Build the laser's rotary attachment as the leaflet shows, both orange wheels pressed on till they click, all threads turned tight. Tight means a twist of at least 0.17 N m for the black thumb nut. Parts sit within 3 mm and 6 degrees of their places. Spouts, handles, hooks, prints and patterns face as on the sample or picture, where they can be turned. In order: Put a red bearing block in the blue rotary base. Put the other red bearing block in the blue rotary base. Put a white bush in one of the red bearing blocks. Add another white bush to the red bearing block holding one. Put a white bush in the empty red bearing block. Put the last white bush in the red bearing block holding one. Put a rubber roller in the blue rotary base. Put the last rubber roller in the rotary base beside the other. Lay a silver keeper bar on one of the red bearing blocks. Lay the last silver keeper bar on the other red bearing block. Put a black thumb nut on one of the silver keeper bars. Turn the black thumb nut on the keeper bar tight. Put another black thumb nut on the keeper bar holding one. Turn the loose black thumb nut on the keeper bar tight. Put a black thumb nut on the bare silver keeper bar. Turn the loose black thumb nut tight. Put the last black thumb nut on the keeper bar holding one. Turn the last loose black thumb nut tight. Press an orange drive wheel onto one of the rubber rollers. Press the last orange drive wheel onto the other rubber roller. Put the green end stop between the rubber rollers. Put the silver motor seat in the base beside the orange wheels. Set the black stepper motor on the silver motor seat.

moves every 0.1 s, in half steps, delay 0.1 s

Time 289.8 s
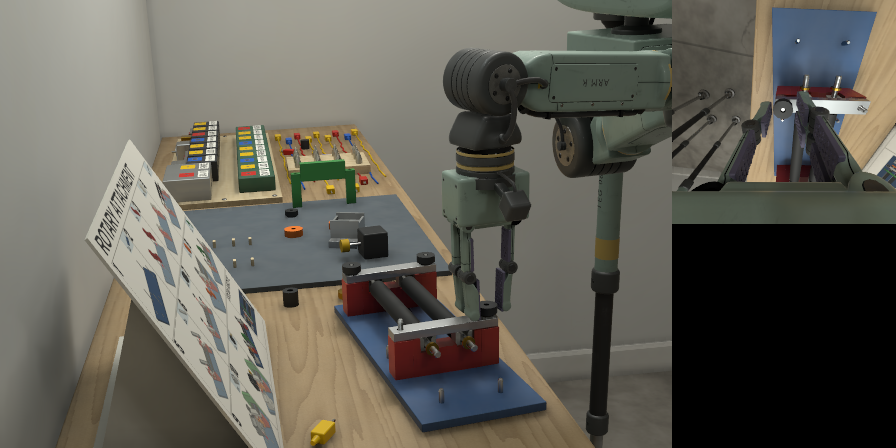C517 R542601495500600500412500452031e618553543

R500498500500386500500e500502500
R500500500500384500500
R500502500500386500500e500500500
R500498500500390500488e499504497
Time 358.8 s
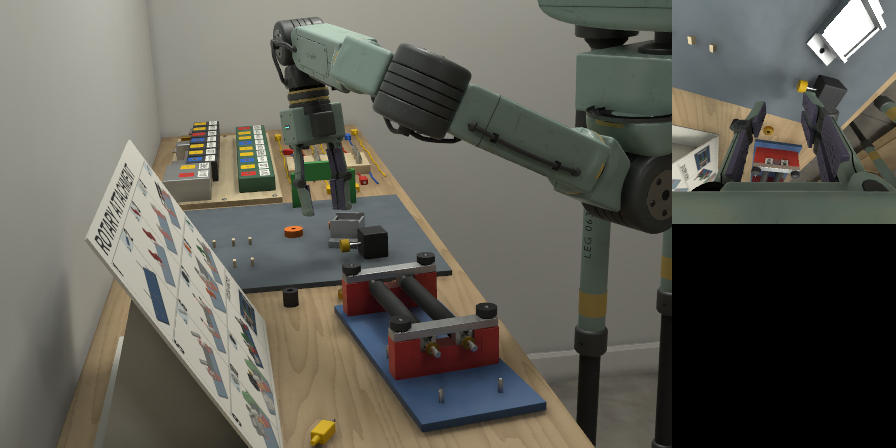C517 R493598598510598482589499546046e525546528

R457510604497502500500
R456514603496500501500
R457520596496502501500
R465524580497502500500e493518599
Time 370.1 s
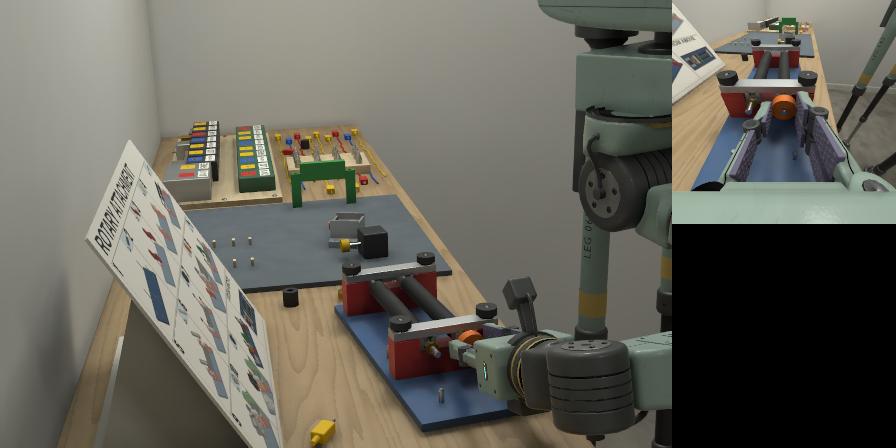C517 R538611481475527593597500526029e632598468

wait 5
R501500499
hold
hold
R501500501
R500500506500502500510
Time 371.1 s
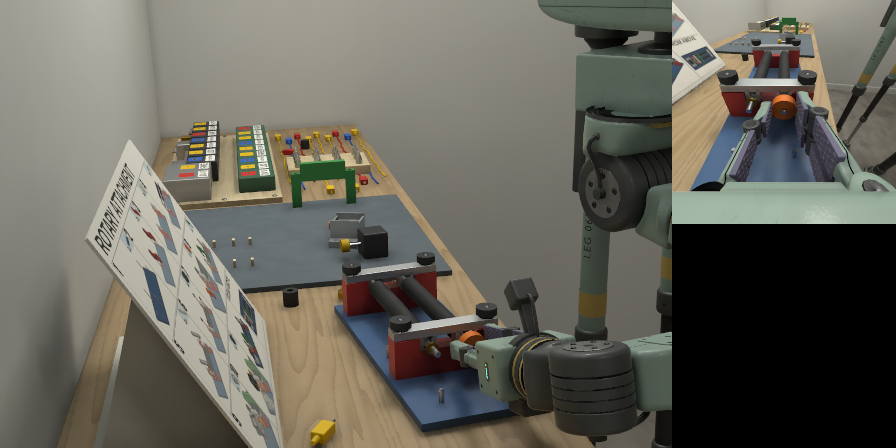C517 R538611481475527593597500526029e632598469

R498500504500502500506
R498500504
hold
hold
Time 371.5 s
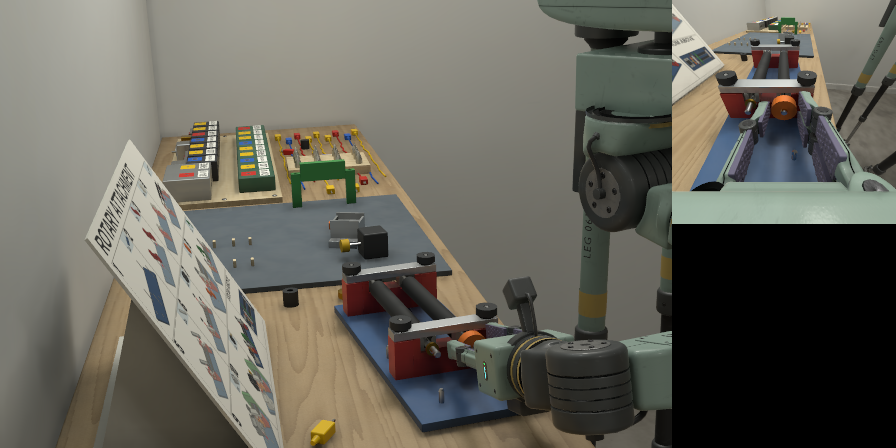C517 R538611482476527593597500525035e632598468

R499500499
R497500497
R501498489
R505498482
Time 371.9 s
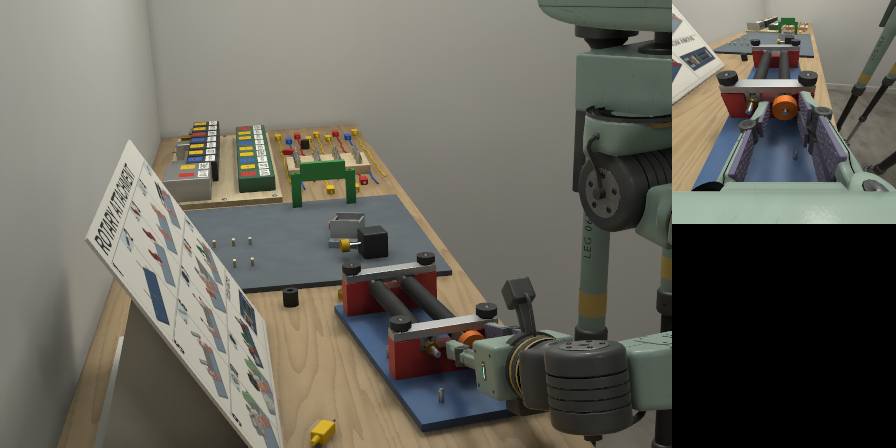C517 R538611481476527593597500525035e631598468

R507496478
R505492479
R502472487
R501448499499500499500
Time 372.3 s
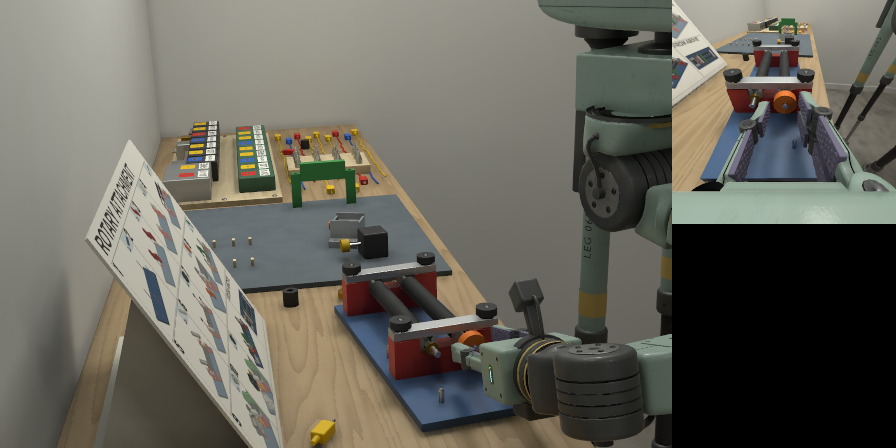C517 R539608477475526593597500525035e630597468

R496422517493500498500e507450499
R491412538490500498500e511436501
R484432569483500496500e514438503
R477460594478500493510e514442506
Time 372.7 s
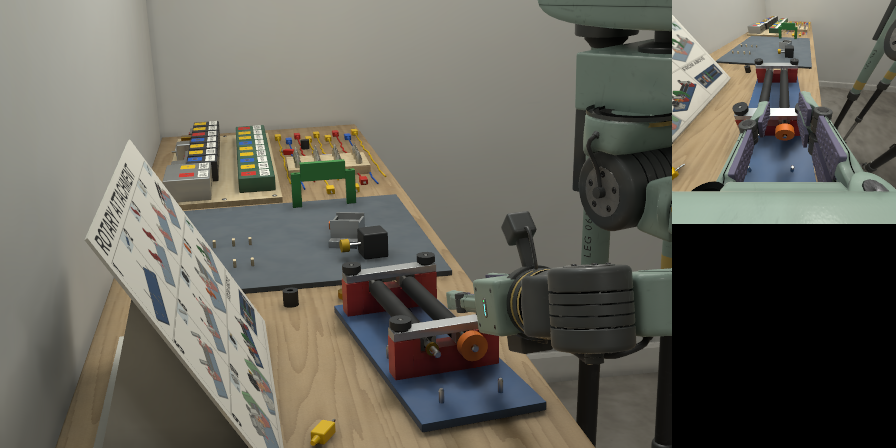C517 R537593484476534591597500525035e632585468

R472482609471500492500e514436509
R474498611471500492500e505438509
R474502611472500493500e495438507
R472506612471500494500e485430508
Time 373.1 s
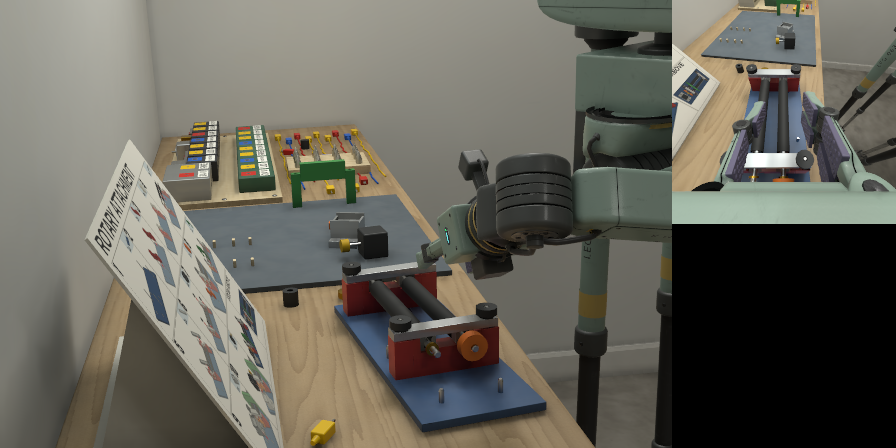C517 R531591508479554582597500525045e633572469

R472508609469498493500
R472508609471498492500
R474506611472500493500e444430507
R472506612471500494500e425454498
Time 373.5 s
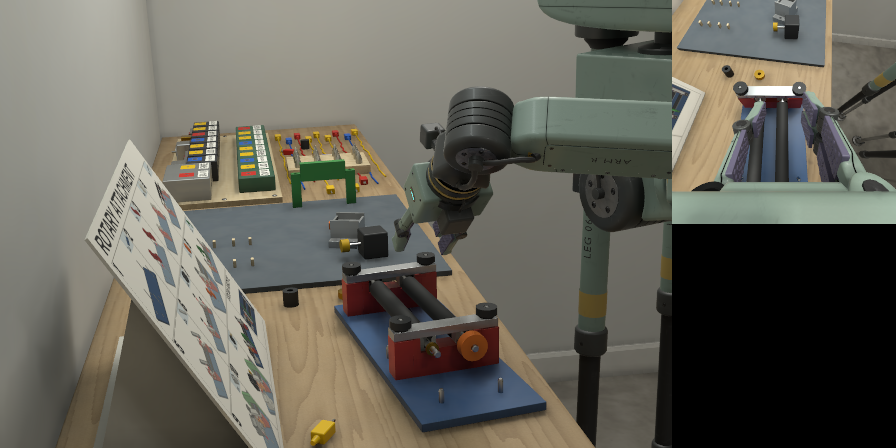C517 R526592531483572568597499525045e624556471

R472506612471500494500e406472491
R471506610472500493500e384474495
R472506615471500492500e365466506
R471504613469498493500e352464521
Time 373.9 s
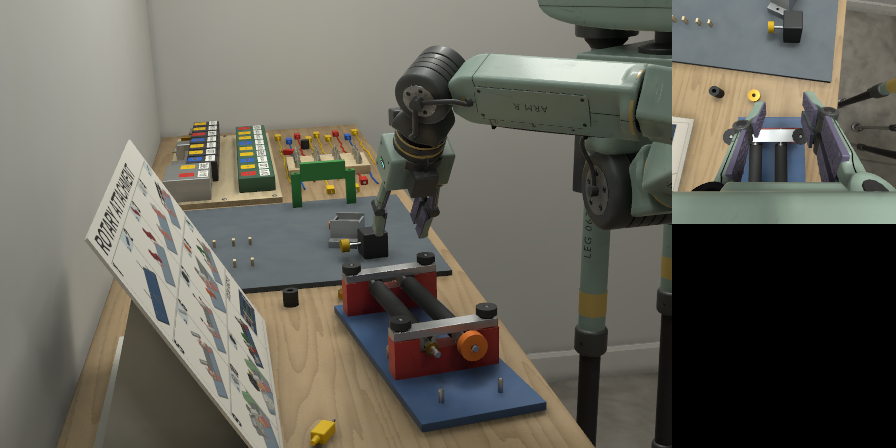C517 R520594554488585551597499525045e601548471

R471504610471498494500e345464538
R471504610472500493500e339468555
R472506612472500493500e334476576
R471504613471500494500e336486596
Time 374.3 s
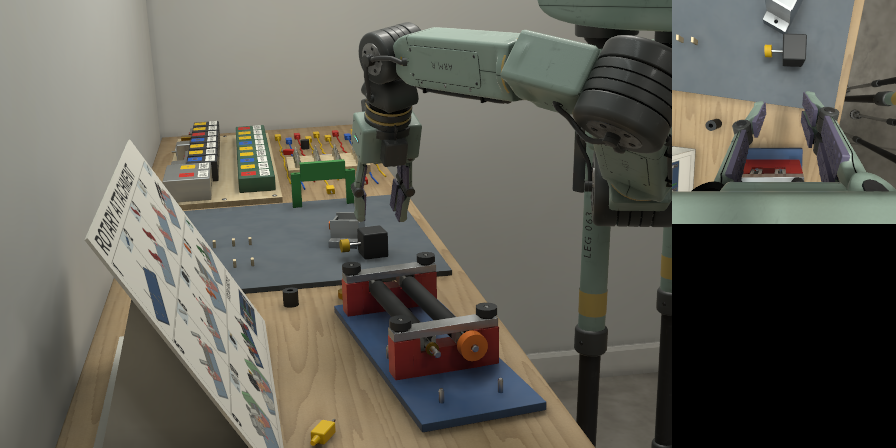C517 R514595577493595531597499525045e567541482

R472504609471500494500e345496612
R472504612471500494500e350510629
R471504610472498493500e365522639
R471506613471500492500e377536656
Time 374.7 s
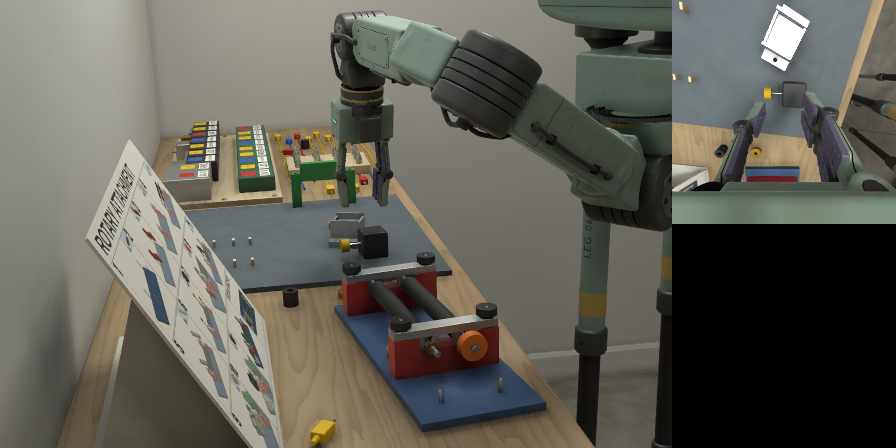C517 R508595600498599510597500526045e536543508

R472508612469500493500e404530665
R474510608471500494500e437514666
R475514606472500496500
R476524598473500495500
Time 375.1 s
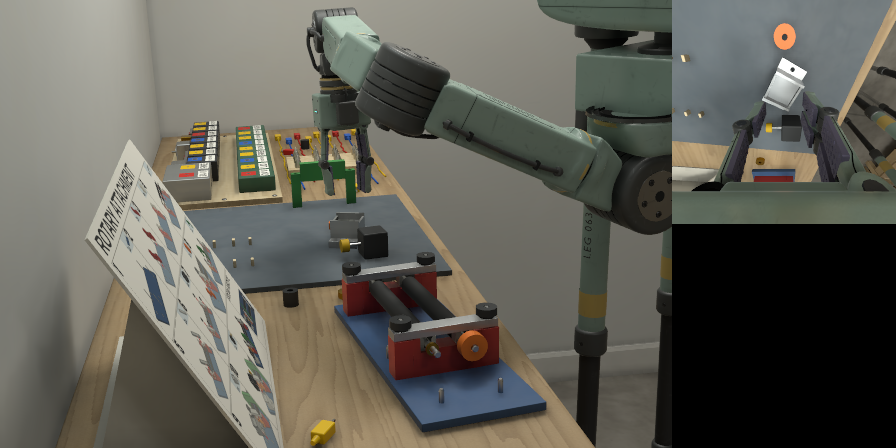C517 R503597623504599488597500526045e521547543

R479532575480500496500
R483538559486500497500
R488544538490500498500
R493544520
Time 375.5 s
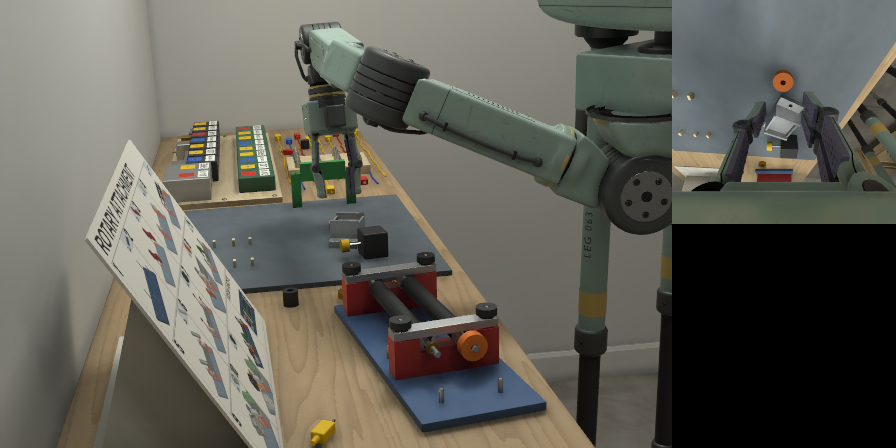C517 R500605637507597476597500526045e519552565

R495530507
hold
hold
R500500500500500500500
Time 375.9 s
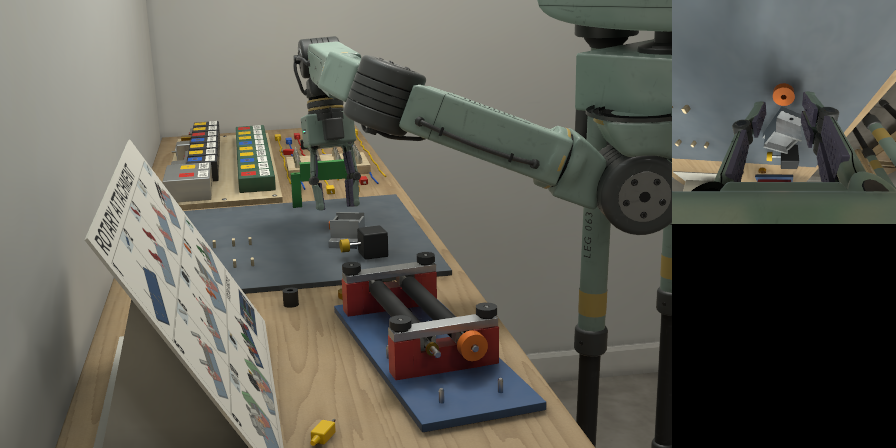C517 R499608638507597475597500526045e518553566

R500502500
R499516499
R499530499
R499536499
R500532500
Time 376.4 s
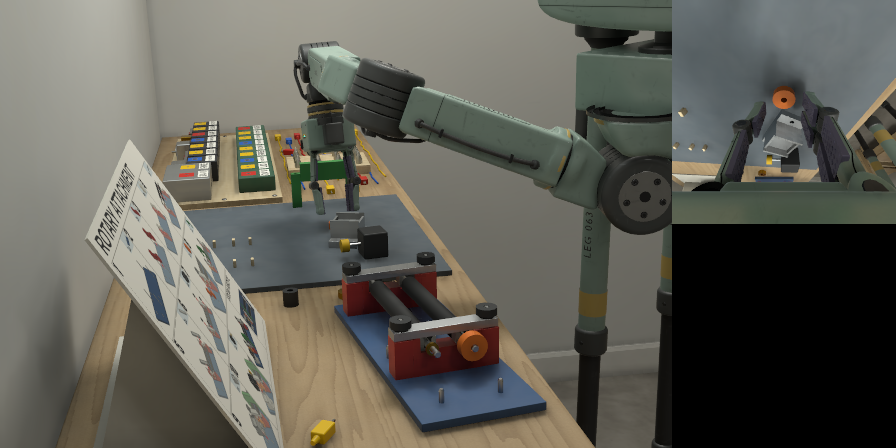C517 R499612637507597475597500526045e517556565

R500518500
hold
R500500500
R500500500500500500475
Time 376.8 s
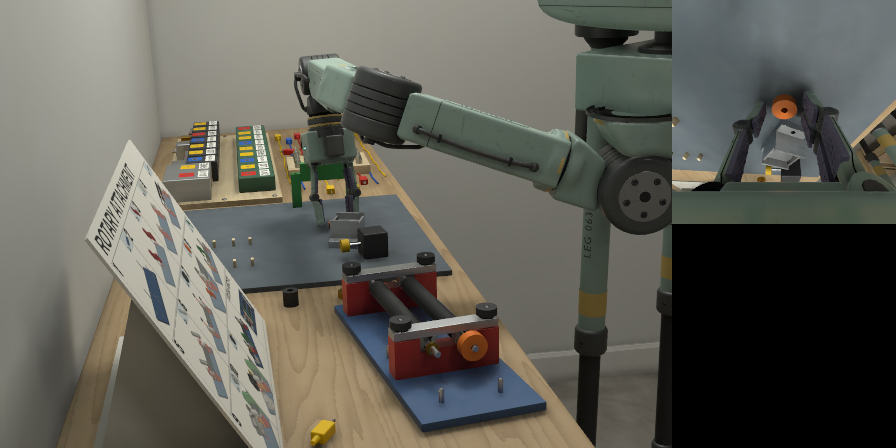C517 R499616637507597475597500526045e517557565

hold
hold
hold
hold
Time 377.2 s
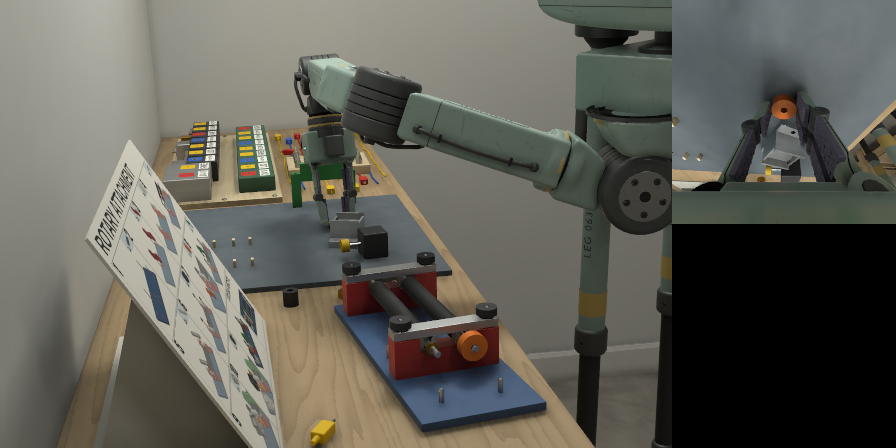C517 R499616637507597475597500526030e517557565

hold
hold
hold
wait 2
R500474500
